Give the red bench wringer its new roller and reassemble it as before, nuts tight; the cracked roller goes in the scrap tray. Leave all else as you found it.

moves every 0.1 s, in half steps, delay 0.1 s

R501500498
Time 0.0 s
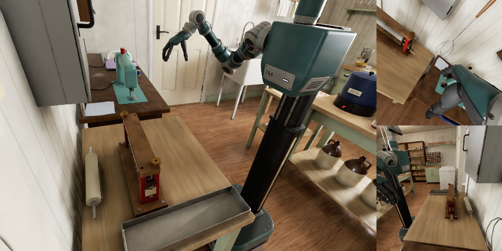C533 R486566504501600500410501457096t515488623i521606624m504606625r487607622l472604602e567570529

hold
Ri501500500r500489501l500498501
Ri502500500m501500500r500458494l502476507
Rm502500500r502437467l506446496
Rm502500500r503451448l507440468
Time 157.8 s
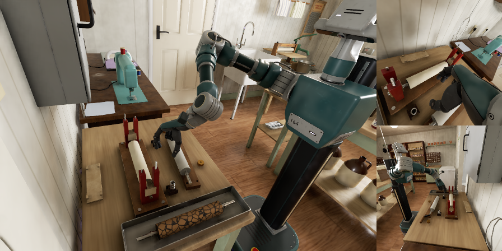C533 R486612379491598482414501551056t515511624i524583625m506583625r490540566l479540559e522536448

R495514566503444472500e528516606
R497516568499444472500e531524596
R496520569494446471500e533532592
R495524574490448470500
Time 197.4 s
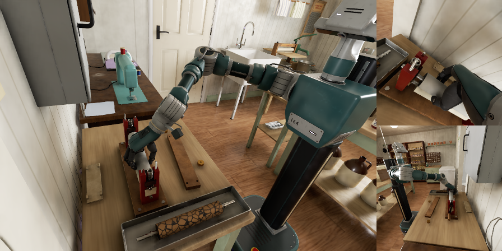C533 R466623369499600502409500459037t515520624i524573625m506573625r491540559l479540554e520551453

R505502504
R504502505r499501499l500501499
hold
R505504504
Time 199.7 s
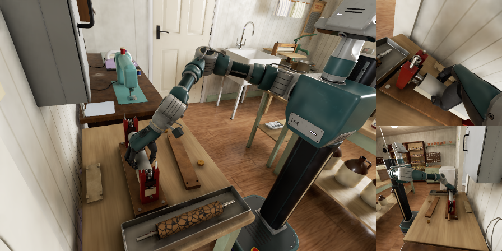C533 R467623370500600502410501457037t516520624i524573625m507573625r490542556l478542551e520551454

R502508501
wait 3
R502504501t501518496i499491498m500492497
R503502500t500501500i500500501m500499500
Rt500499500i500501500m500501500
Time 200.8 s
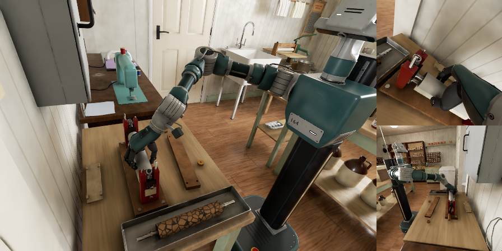C533 R467623370500600502410501457043t516517624i524575625m507575625r490542556l478542551e520551454

Rt499496500m500505500r500499504
R503496500r500497504l501498506
R503494500t499500500r500499505l500499503
Rt500501500r500500504l500500503
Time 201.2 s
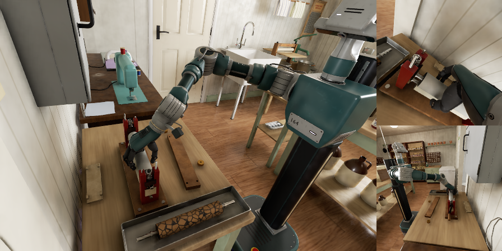C533 R467623370500600502410501457053t515512624i524580625m507580625r490540561l478540556e520551454

Rr500501503l500500502
Rr500500502
Rr500500502l501500501
R502494497l501500501
R502476497r500500501e503482500
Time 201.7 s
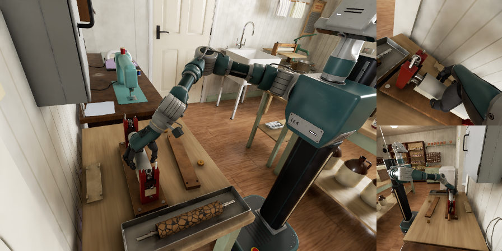C533 R467623370500600502410501457052t515513624i524580625m507580625r490540565l478540558e520551454

R503456500e503476500
R503450500500502500500l500499501
R504454501500506500500t500503500i500497500m500497500
R509454494499524504500t500505500i500495500m500495500
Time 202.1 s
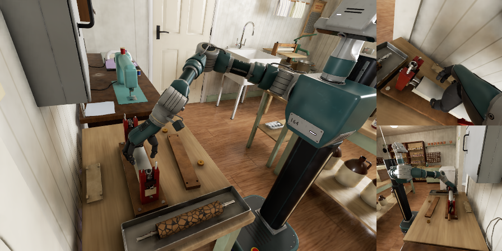C533 R467615370500600502409501458052t515513624i524581625m507580625r490540566l479539559e520547454

R517452488497542508500i500495500
R527452480494556508500t500503500i499498500m500499500
R531456478493566510500t501513498i499494499m499494499r500500498l500501498
R532462477493570510500t500501500i500499500m500499500r500499500l501500500
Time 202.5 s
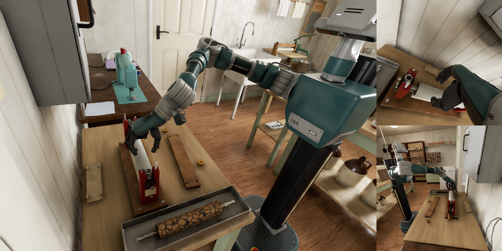C533 R469606368497600500402497479043t515517624i524576625m507576625r490540566l479539560e521541450

R532466477488572509500t501510499i500494499m500494499r500500499l501500499
R534470475487572508500t499495501i500502500m500502500r500500501l500500501
R535474474487570508500m500502501
R538482469485570506500
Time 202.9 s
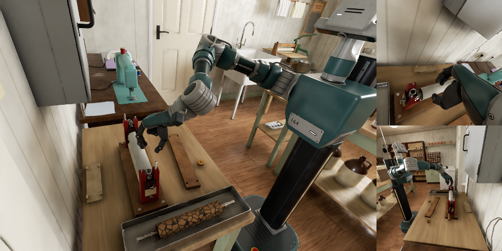C533 R476597362487599495408490538031t516526623i524571625m506571624r490540565l479539559e521537436

R538492466484568505500e511500418
R531510466483562502500e516496422
R521524468483556502500e513508432
R510532480489542502500
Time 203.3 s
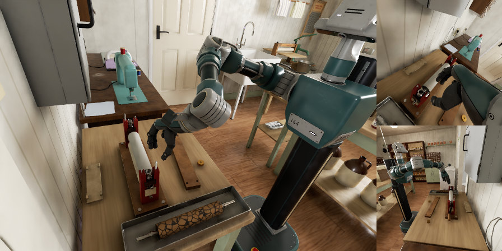C533 R483595355478597491439493579040t515520624i523574625m506574626r490540566l478539560e523536419

R502530491492526501500
R500516497494514501500
R501504498
hold
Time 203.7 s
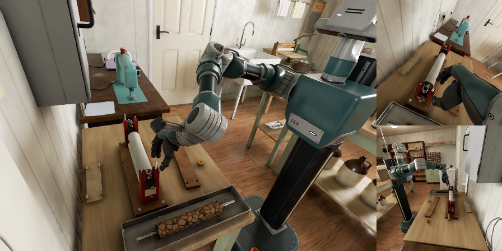C533 R483601352474596489459499591040t515520624i523574625m506574626r490540566l478539560e524540412

hold
hold
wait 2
R495512496
R488528493
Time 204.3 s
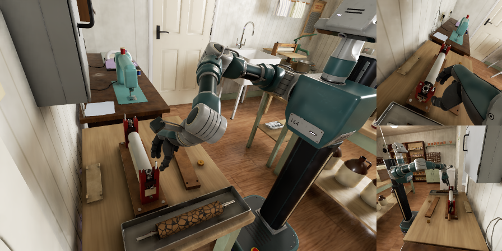C533 R483601352474596489459499591040t515520624i523574625m506574626r490540566l478539560e524540412

R483542490
R483548490502500501500
R489546492
R492538494
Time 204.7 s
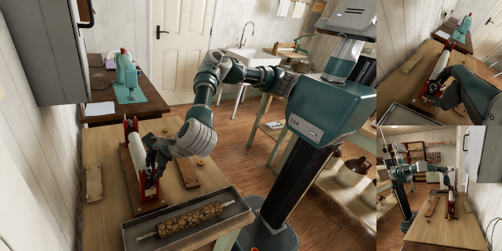C533 R479611350474596490459498591040t515520624i523574625m506574626r490540566l478539560e524545409

R495530496
R498520496t500503500i500499500m500497499
Rt500505500i500496500m500494499
R501504498t500505500m500496500
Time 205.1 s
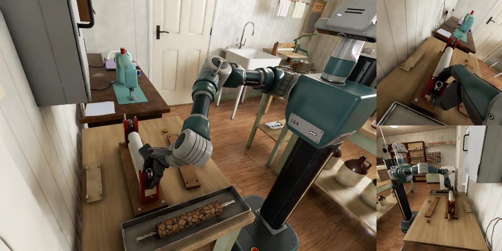C533 R478616349474596490459498591037t515521624i523574625m506572625r490540566l478539560e524550407

Rt500504500i500496500m500501500
Rt500499500i500496500
Rt500501500i500501500m500500501
Rt501510498i500497499m500495499r500500499l501500499
Rt502520495i499492498m500491498r500500497l501500497
Rt502525492i499488497m499488496
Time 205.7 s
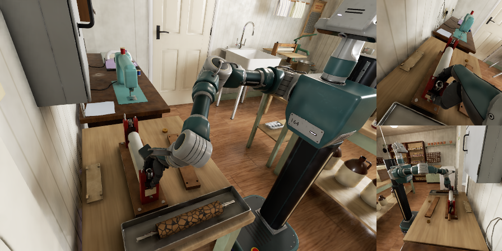C533 R477617349474596490459498591032t515524624i524571625m506571625r490540566l479539559e524550406

Rr500500497l501500497
Ri499488497m499487496r500500497
Rm500487496r500500497l500500498
R503502500r500500497l500500498
